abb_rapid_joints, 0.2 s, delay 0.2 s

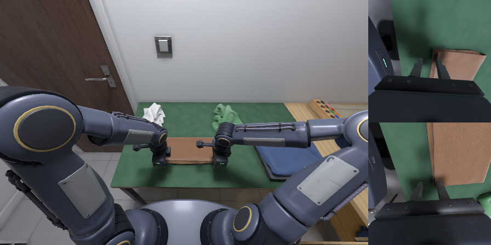R joints 34 34 60 128 -58 61 -24, 333 -149 853, 0 0 -100, 100 -1 0, 36. L joints -42 26 -21 125 -15 38 124, 334 101 853, 0 0 -100, 100 -1 0, 36. Torso joints 451. Base. Head 0 49. Camera 50 -1 1462, 66 0 -75, 0 -100 0
T_ROB_R: MoveAbsJ [34.0,34.2,60.4,128.1,-57.8,60.9,-24.0], vmax, fine, tool0;
T_ROB_R: g_MoveTo 35.9;
T_ROB_L: MoveAbsJ [-41.6,26.2,-21.3,125.4,-14.9,38.3,123.6], vmax, fine, tool0;
T_ROB_L: g_MoveTo 36.2;
Set_torso [451.0];
Set_base [0.0,0.0,0.0];
Set_head [0.0,48.8];

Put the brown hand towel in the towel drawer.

T_ROB_R: MoveAbsJ [35.5,29.8,65.0,126.6,-51.3,63.7,-27.4], vmax, fine, tool0;
T_ROB_R: g_MoveTo 56.9;
T_ROB_L: MoveAbsJ [-44.1,21.8,-21.3,123.9,-14.9,44.7,124.6], vmax, fine, tool0;
T_ROB_L: g_MoveTo 60.2;
Set_base [-0.2,0.0,0.0];
